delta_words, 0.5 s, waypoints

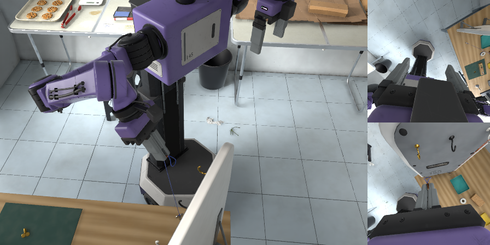R -58 586 422, 44 87 -23, -47 1 -88, 5. L 218 471 707, 0 100 0, -71 0 -70, 94. Camera 1077, -1 75 66, 100 1 0

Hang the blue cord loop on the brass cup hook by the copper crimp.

R right 36 up 30 near 7 tipaway 0 open 1 L right 0
